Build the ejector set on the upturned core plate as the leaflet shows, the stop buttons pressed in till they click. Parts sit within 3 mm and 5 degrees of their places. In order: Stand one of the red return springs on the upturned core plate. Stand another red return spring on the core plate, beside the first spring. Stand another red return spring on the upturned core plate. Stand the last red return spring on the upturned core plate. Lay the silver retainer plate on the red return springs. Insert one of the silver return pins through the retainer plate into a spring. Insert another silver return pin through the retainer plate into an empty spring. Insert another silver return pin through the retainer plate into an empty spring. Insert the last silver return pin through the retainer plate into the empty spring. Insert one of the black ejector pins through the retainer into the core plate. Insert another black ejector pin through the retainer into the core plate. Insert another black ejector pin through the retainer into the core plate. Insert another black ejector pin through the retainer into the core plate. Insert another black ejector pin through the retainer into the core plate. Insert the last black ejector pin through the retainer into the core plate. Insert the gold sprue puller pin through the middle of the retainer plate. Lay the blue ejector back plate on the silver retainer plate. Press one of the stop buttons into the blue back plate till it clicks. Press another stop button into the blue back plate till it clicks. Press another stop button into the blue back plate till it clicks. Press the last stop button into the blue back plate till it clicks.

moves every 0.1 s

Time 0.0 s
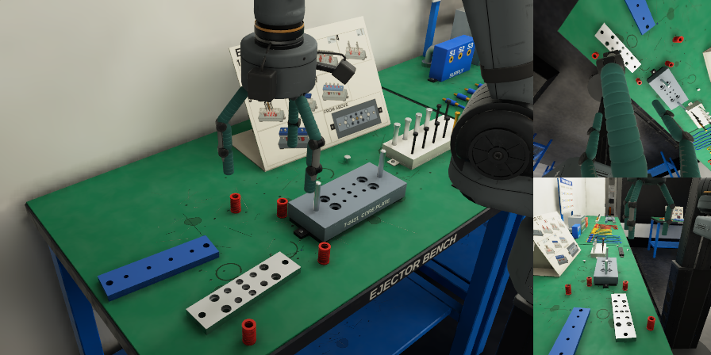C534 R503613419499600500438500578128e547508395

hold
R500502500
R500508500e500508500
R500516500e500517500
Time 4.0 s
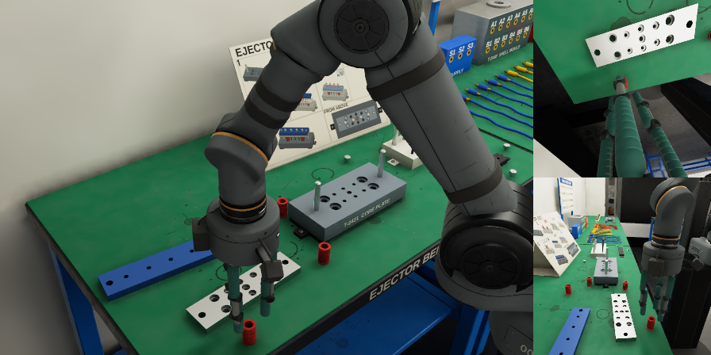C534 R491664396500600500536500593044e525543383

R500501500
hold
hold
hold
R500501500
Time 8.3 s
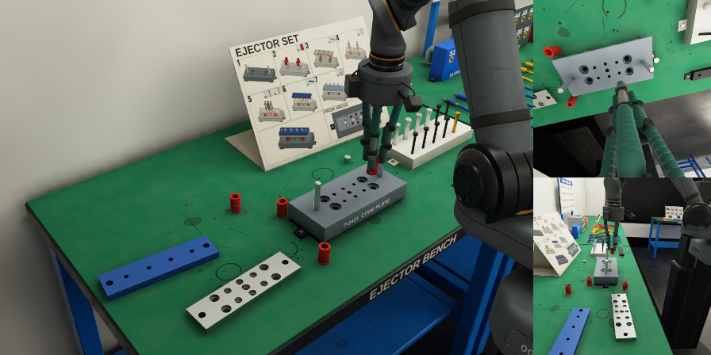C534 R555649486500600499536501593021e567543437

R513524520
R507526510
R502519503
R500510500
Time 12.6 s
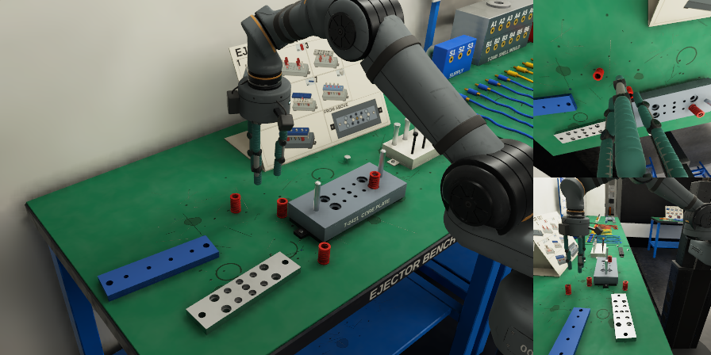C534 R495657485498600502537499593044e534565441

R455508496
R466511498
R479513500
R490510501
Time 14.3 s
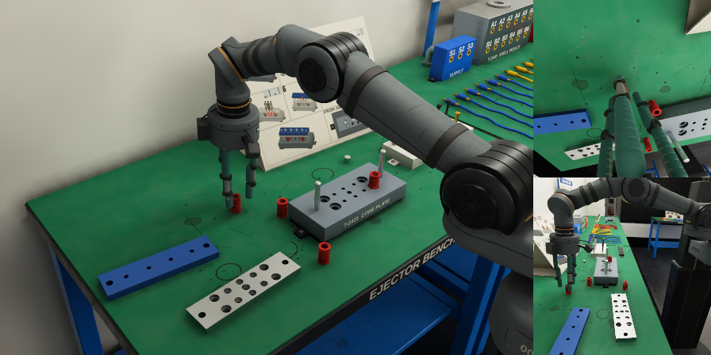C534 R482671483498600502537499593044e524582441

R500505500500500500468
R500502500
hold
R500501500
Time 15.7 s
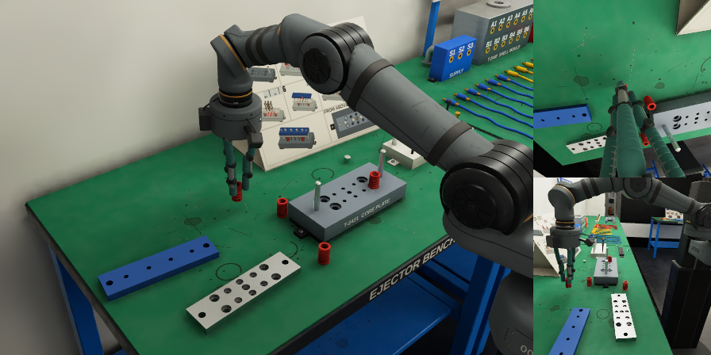C534 R484663484497600502537499593022e526576441

R535474507
R544480509499500499500
R548486510
R550490510e531476508
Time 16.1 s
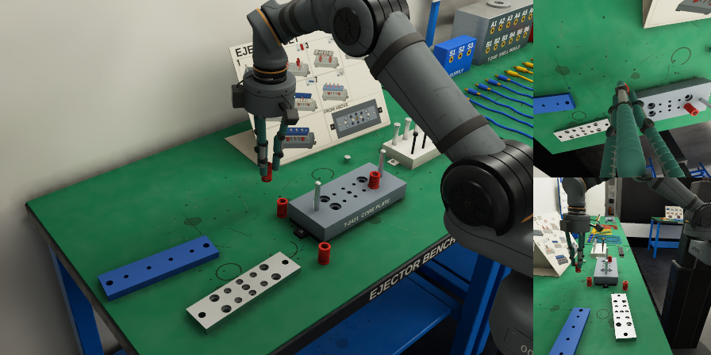C534 R502654487497600502537499593022e537562441

R550491510499500498500
R550491510
R550491510
R549492510499500499500
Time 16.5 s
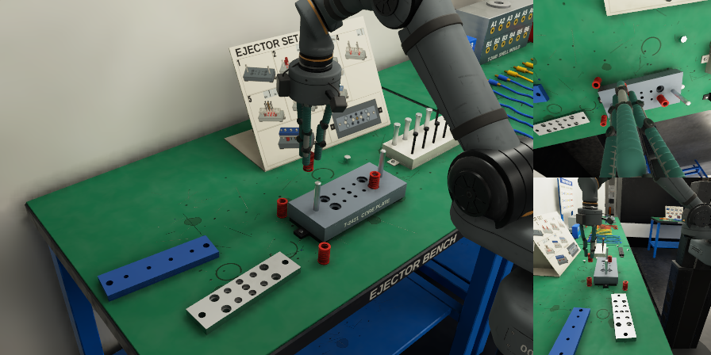C534 R524650491498600502536499593022e551553443

R550492511
R549493510498500499500
R544497508
R537502507
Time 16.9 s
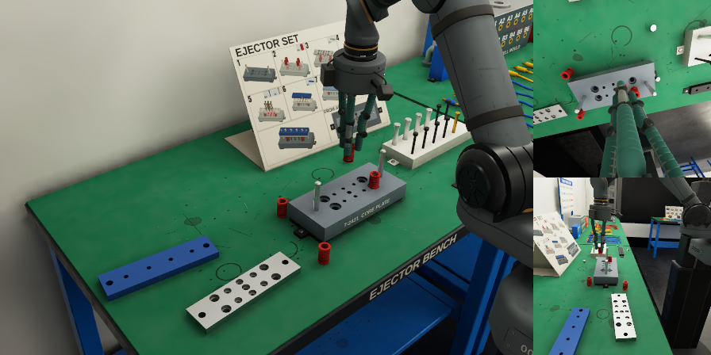C534 R545647496499600500536500593022e563549445

R523509505
R512516503
R504523501
R500524500
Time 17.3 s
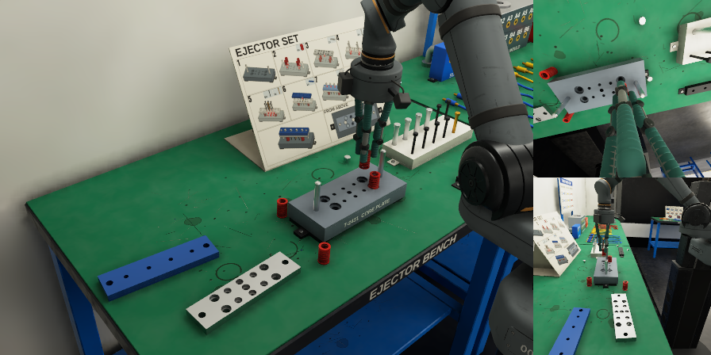C534 R552654497499600500536501593022e566551448

R500517500
R500508500
R500502500
R500501500
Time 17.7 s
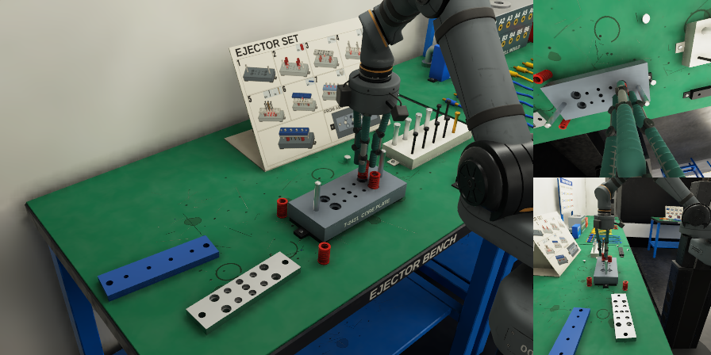C534 R552659497499600500537500593022e566553449

hold
hold
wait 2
R500501500499500501500
R500503500498500501500
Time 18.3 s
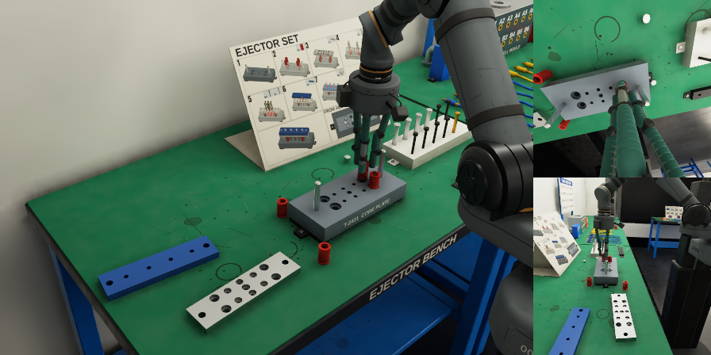C534 R552659497499600500536501593022e566553450

R500505500
R500505500
R500505500
R500505500
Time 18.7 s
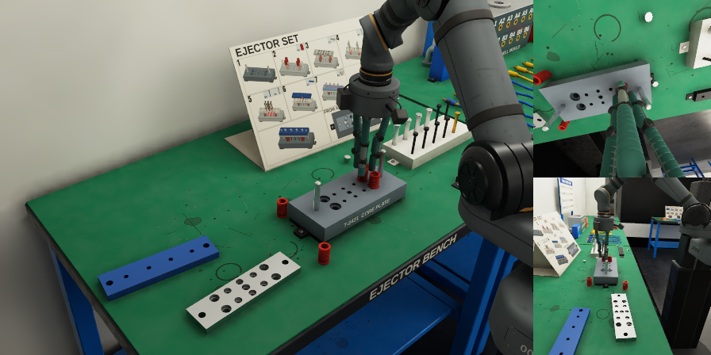C534 R552661497498600498537502593022e566555451

R500504500
R500502500
R500501500
R500501500500500500510
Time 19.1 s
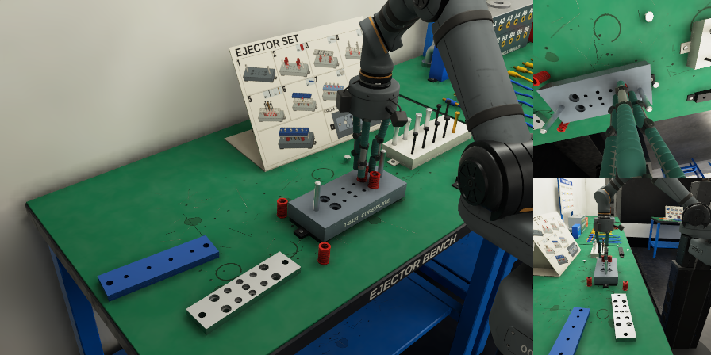C534 R552662497498600498537502593022e566555452

R500501500500500500506
hold
hold
hold
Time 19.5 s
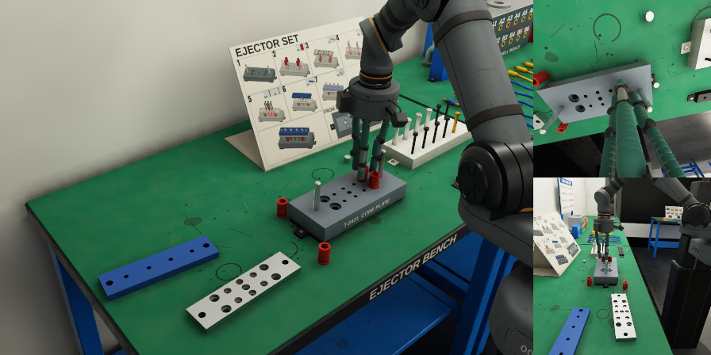C534 R552663497498600498537502593028e566555452

hold
R500497500
R500493500
R500483500
R500473499
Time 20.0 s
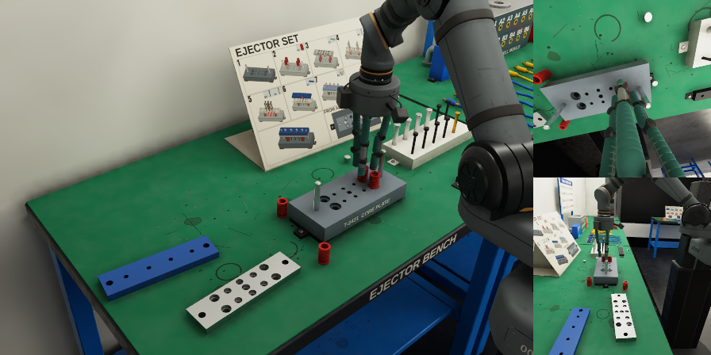C534 R552659497498600499536502593028e566553450

R498466495
R495466489500500500516
R490477478
R485490467
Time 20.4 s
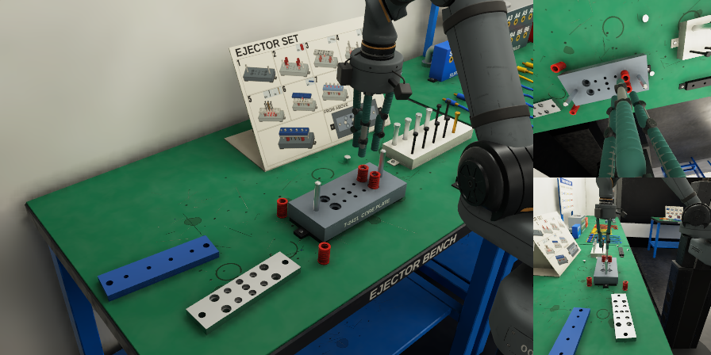C534 R550646492498600499536501593033e566546442

R481502459
R480508454500500499500
R479511453
R479511453
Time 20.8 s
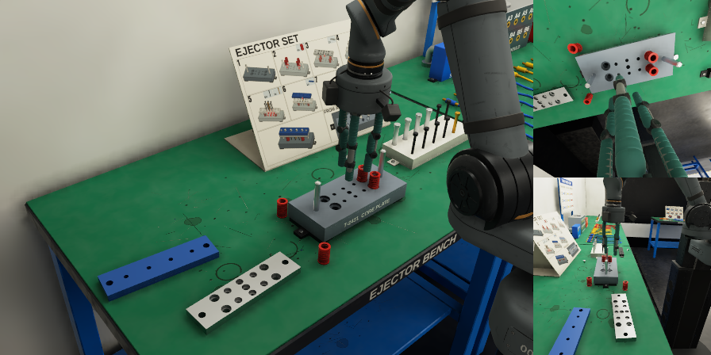C534 R541648473499600500536501593044e560540429

R479512453500500499500
R479513453
R480515455
R482518459
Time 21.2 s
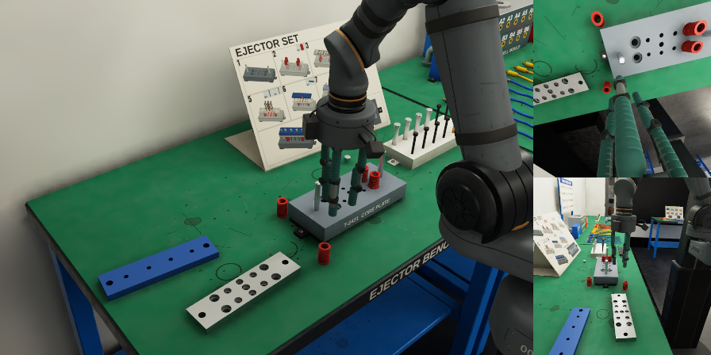C534 R531654453500600500537500593044e553538417

R487521469
R491522480
R496516491
R499509498500500500500
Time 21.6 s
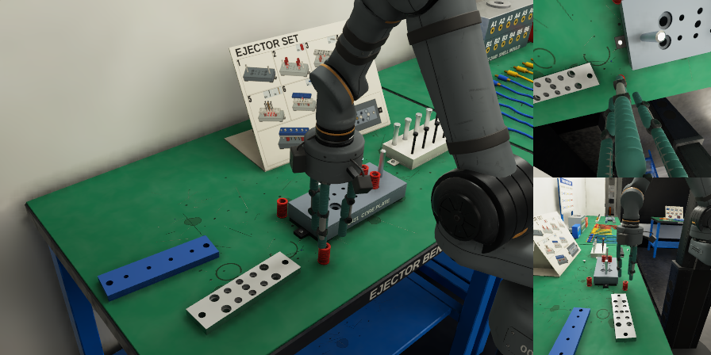C534 R527663443500600500537500593044e546540416

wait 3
R500500500
hold
hold
R500501500
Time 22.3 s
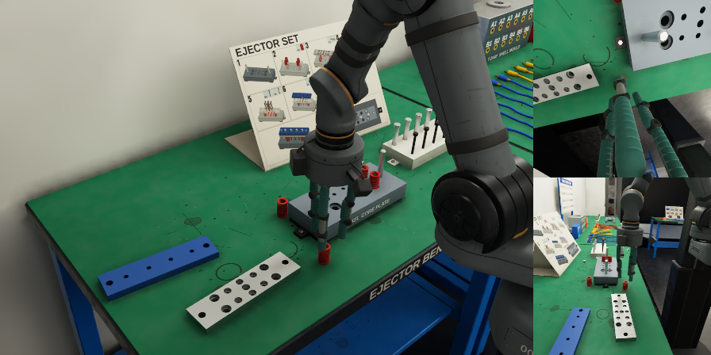C534 R527664443500600500537500593044e546541416

R499504501
R499510502
R499515502
R499517501
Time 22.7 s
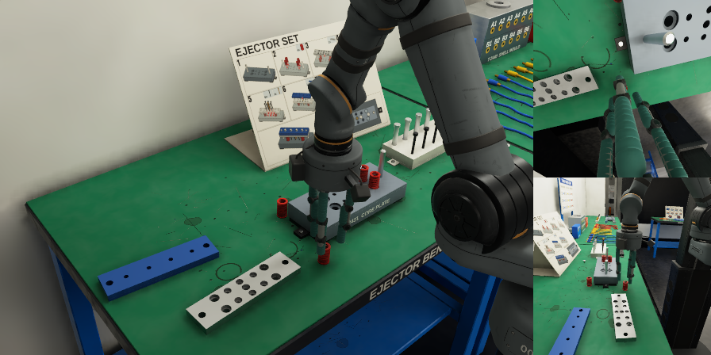C534 R527668444500600500537500593044e544543419

R499515500500500500493
R500510500
R500505500500500500469
hold
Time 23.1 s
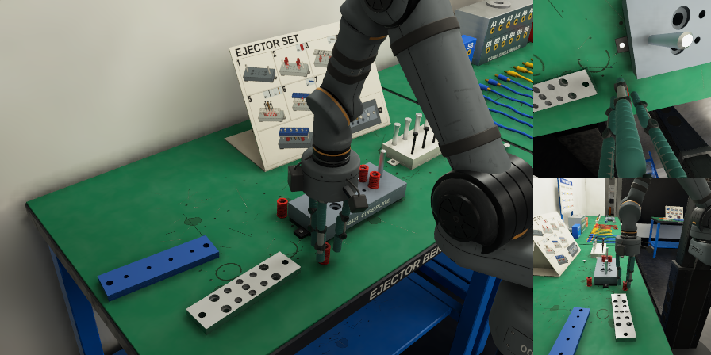C534 R527673444500600500537500593032e542546422

R500501500
hold
hold
hold
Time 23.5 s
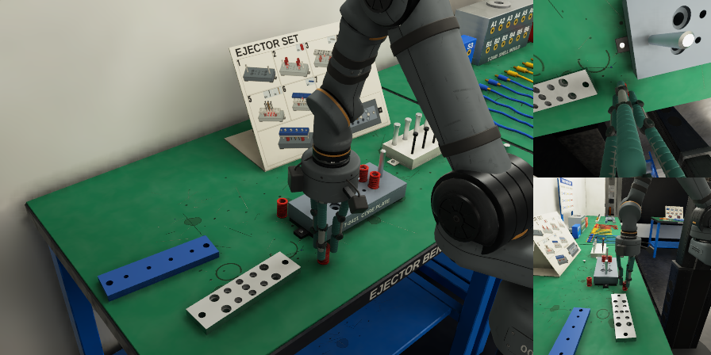C534 R527673444500600500537500593021e542546422

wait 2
R500498500
R500493500
R500481501
R500468501
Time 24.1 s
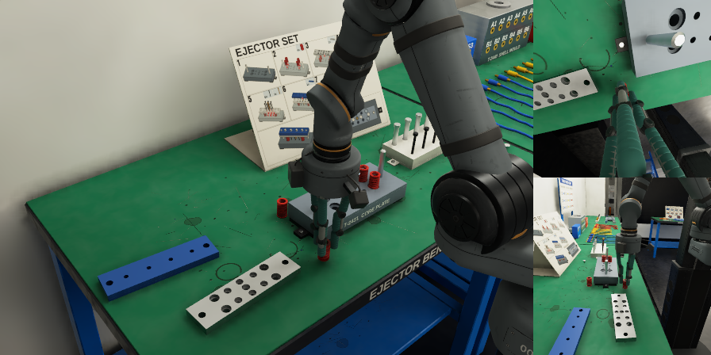C534 R527670444500600500537500593021e544544420

R501457504
R503451509500500500500
R506451518
R508456528
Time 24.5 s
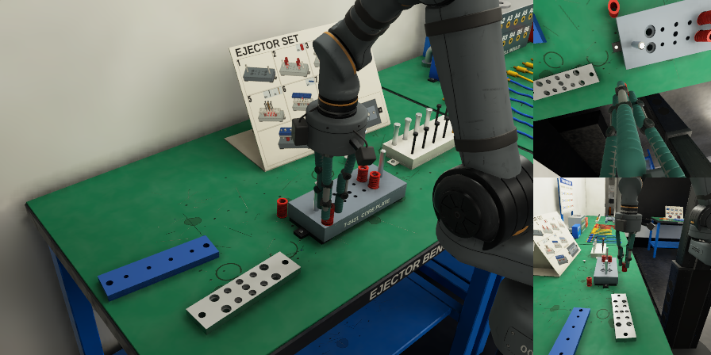C534 R528648448499600501536500593021e553536411

R510465538
R512476543
R512492542
R510509536
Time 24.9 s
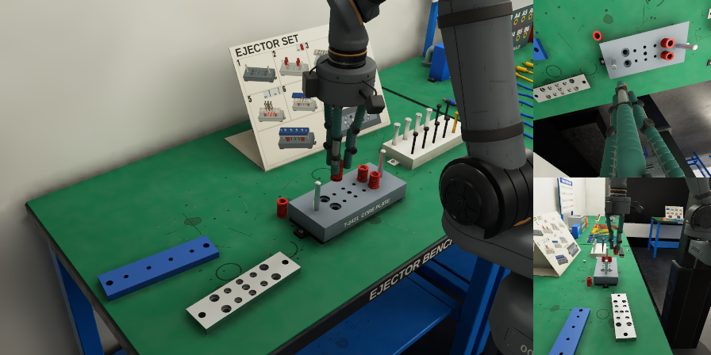C534 R533638465500600499536501593021e558537419

R506528525
R503540515
R502542506
R501536501
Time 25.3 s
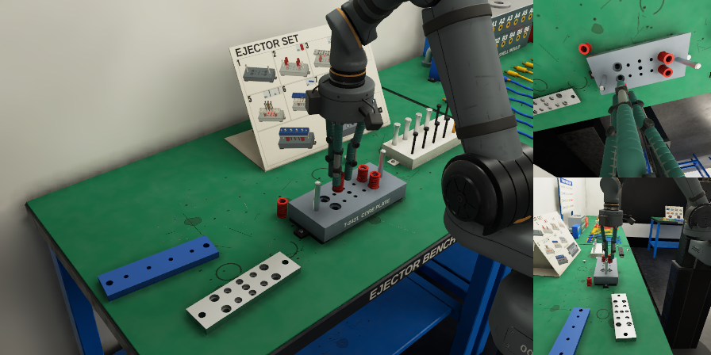C534 R535652472500600499536501593021e555543430

R500523499
R500511500
R500504500
hold
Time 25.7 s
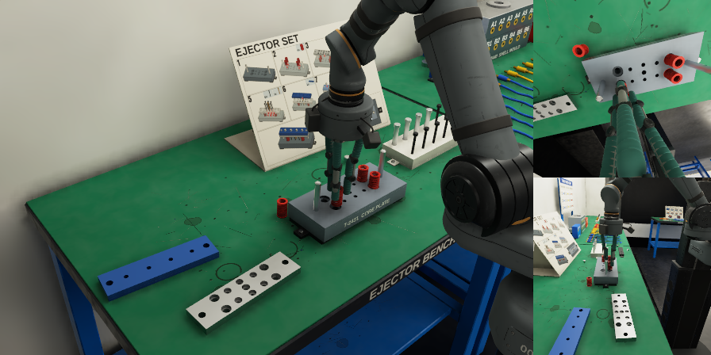C534 R535659472500600500537500593021e554546433

hold
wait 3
R499501500501500501500
R499502500
R499504500
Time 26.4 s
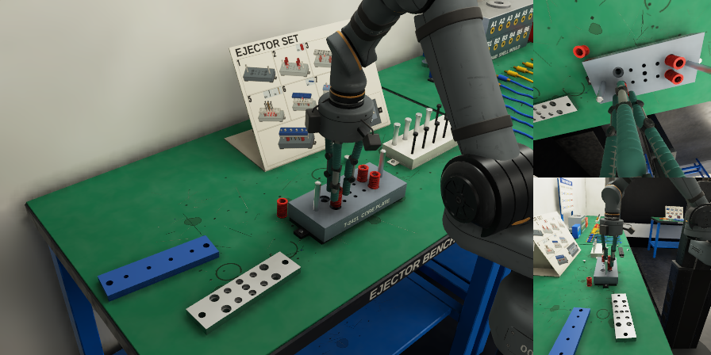C534 R535660472499600501537499593021e554546432

R499505500
R500506500
R500505499
R500500500
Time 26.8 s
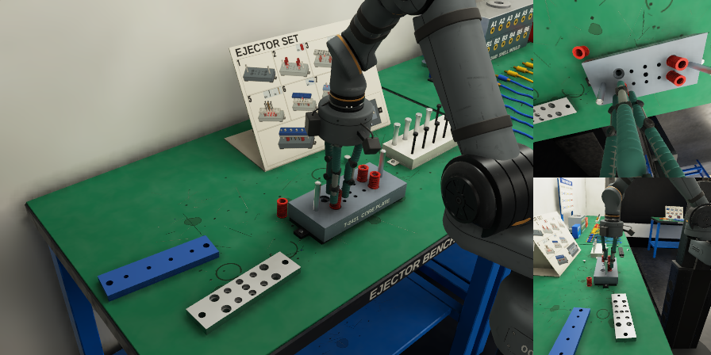C534 R535661472499600502537499593021e553546433

hold
hold
hold
hold
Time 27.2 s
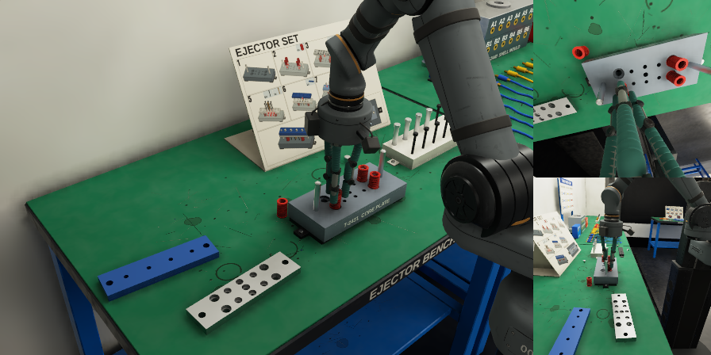C534 R535661472499600501537499593021e553546433

hold
R500498499
R500496499
R500495500
R500496500
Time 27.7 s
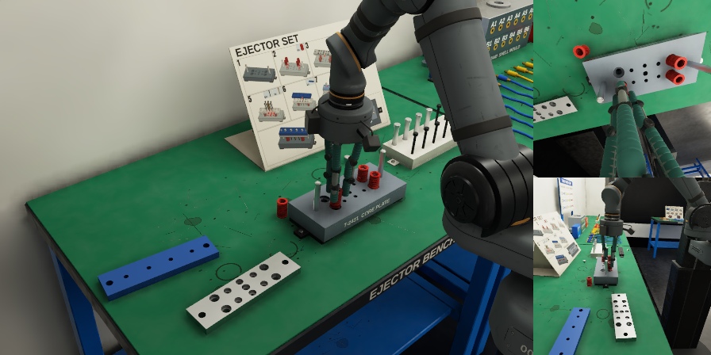C534 R535660472499600501537499593021e553546433

R500498500
R500499500
hold
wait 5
R500501500
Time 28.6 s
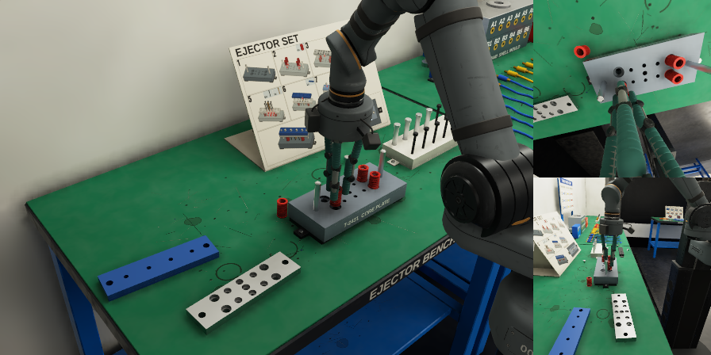C534 R535659472499600501537499593021e554545432

R500503501
R500504501
R501505500
R501505500
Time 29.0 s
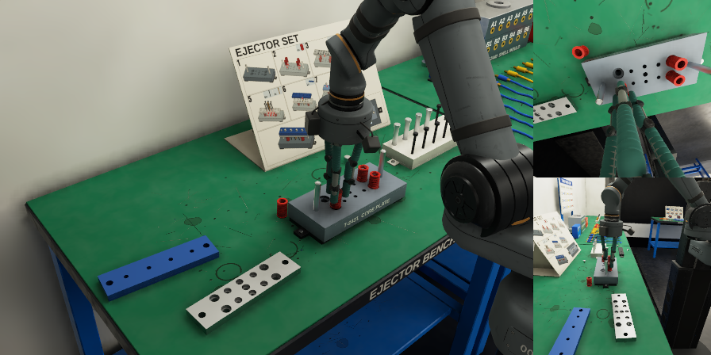C534 R535661472499600501537499593021e553546433

R500505500
R499504500
hold
hold
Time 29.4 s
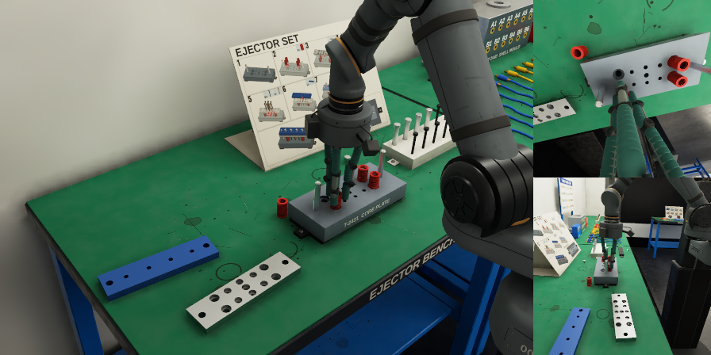C534 R535663472499600501537499593021e553547434

R500500500500500500510
R500500500500500500507
hold
hold
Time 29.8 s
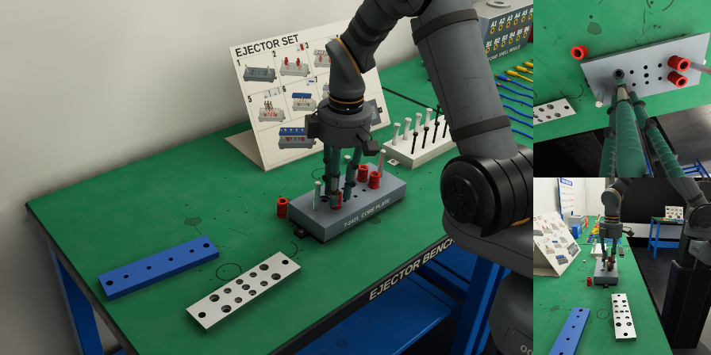C534 R535663472499600501537499593028e553547434

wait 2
R500498500
R500495500
R500486500
R498477500
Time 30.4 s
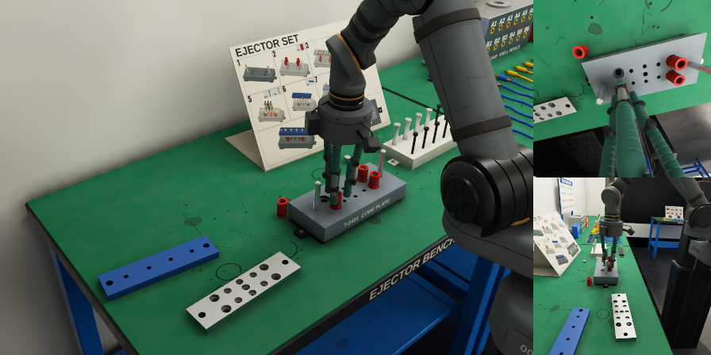C534 R535660472499600501537499593028e554546432

R493470502500497500500
R487469504499494499516
R478478505499491499500
R470490507500488499500
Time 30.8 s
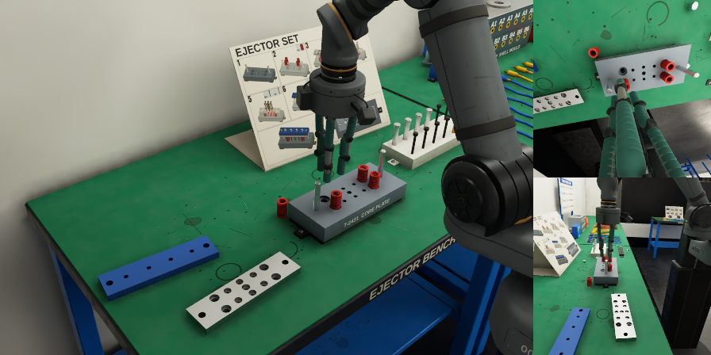C534 R529647474499600501529500596034e553543429

R465503508500485500500
R462513509499485500500
R465523509500486500500
R470529507500487500500
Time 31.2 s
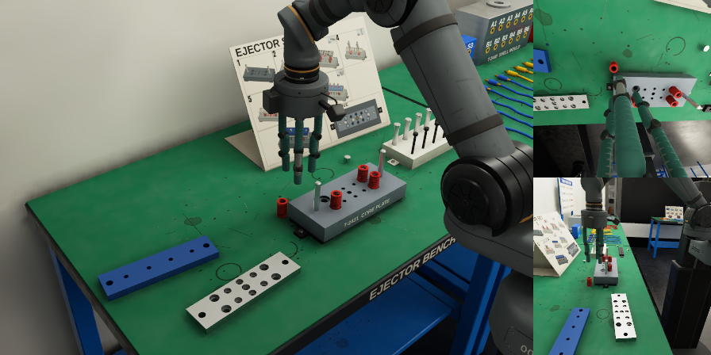C534 R514652478501600500507500600044e543552435

R479529504500491501500
R489526502501496501500
R496517501
R499508501
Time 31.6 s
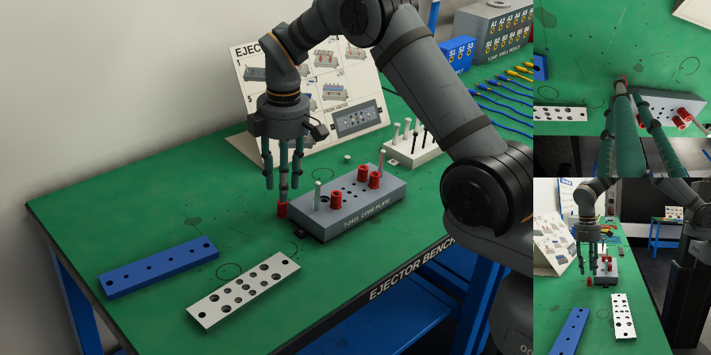C534 R507663479501600500499500600044e538559438

R500503501500500501500
hold
hold
hold
hold
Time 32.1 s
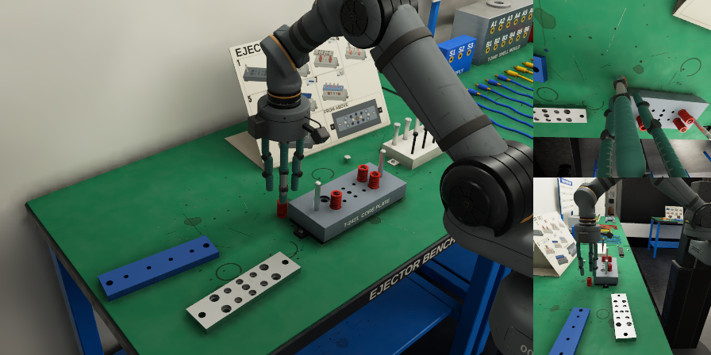C534 R507664479500600500499500600044e538559439

R500501500
R500504501
R500510501
R500515502
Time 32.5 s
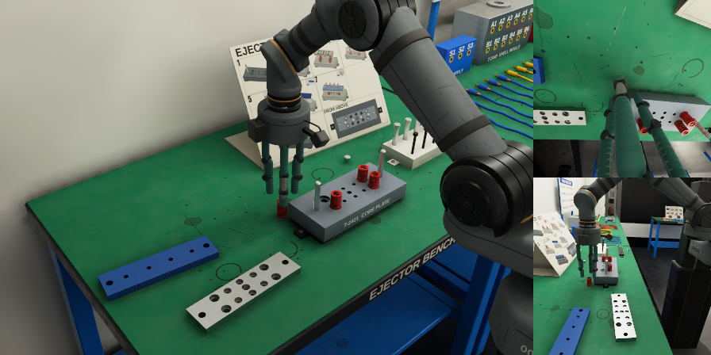C534 R508667479500600500499500600044e537561439

R500518501
R500516501501500500493
R500510500
R500505500500499500468
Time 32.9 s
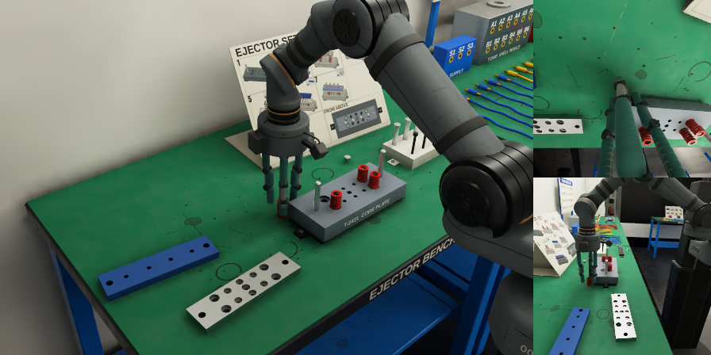C534 R508672479500600500499500600037e536564441

hold
R500501500
hold
hold
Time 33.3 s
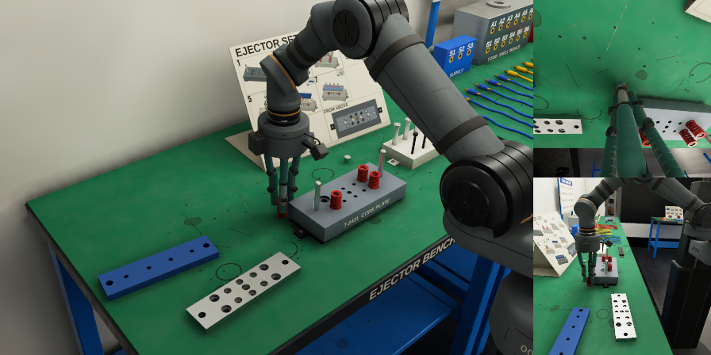C534 R508673479500600500498500600021e536564441

hold
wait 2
R500498500
R500494500
R500485500
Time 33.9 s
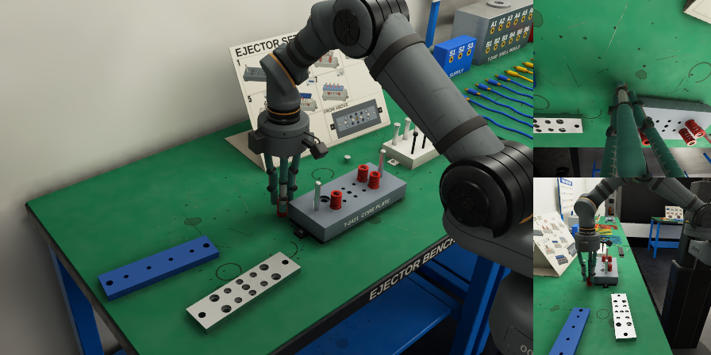C534 R507672479500600500498500600021e536564441

R501474500500501500500
R503463500500502500500
R506456500500503500500
R513456500500507500500
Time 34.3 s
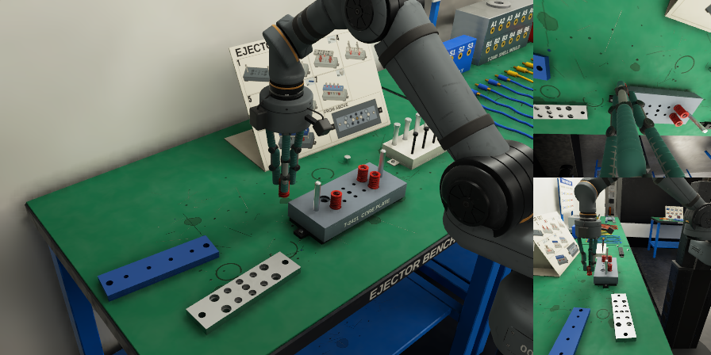C534 R509657479500600501501499600021e540556437

R522462500499511500500
R529473499499514500500
R532484499499516499500
R531495498499516499500
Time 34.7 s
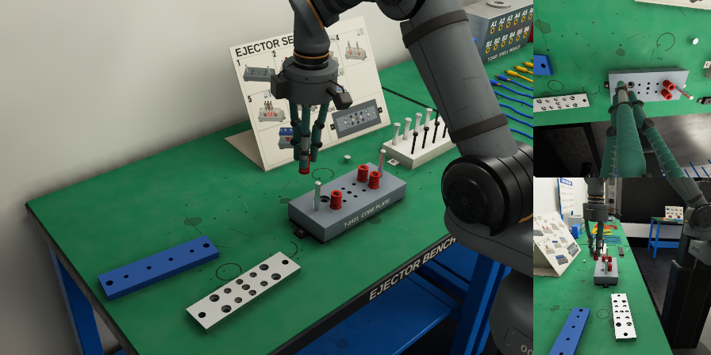C534 R520644479499600500521500598021e549547432

R528505499500514499500
R520517500500510499500
R511527499500506500500
R505531500500503500500
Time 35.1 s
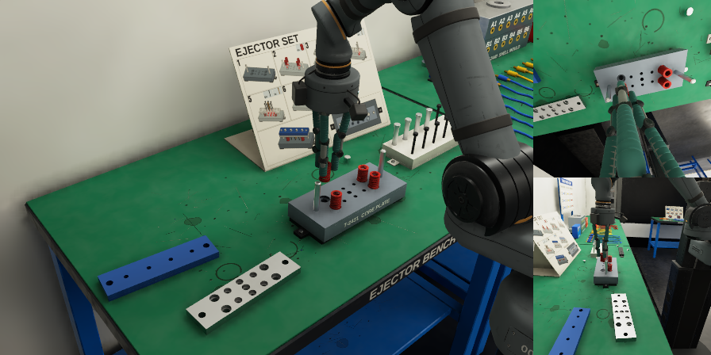C534 R529651478500600500536500593021e552547433

R501528500
R500518500
R500508500
hold
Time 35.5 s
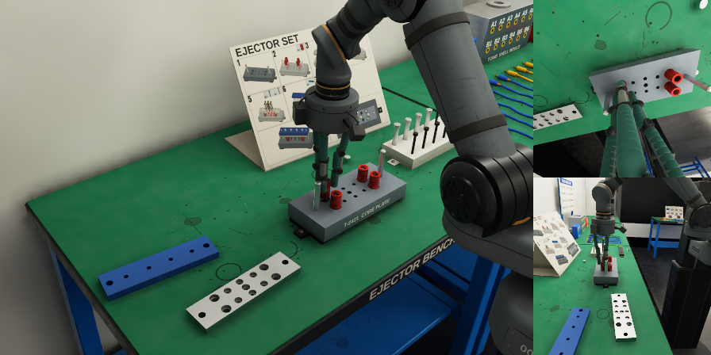C534 R529659479500600500537500593021e550550436

hold
R500500500
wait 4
R500501500
R500503500
